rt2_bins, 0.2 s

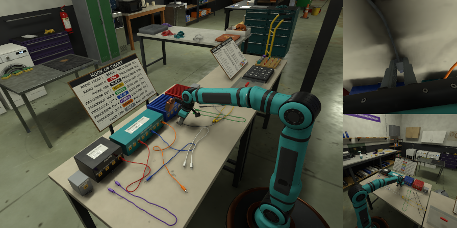R 652 -280 15, 31 -5 -95, 15 99 0, 15. Base. Camera 362 739 815, 27 -78 -57, -96 -29 -5

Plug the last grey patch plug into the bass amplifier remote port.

0 128 128 129 128 128 128 255 128 128 128
